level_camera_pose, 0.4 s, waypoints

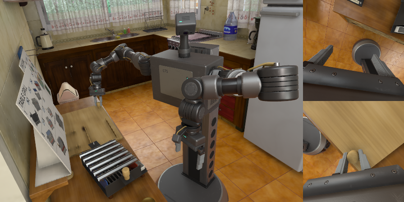R -471 740 1459, -1 94 -33, -100 0 5, 29. L 97 581 639, -7 100 -1, -56 -3 83, 110. Base. Camera 785, -4 45 89, 100 8 0
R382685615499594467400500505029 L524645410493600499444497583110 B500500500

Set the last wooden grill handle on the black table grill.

R383680611499594467400500506000
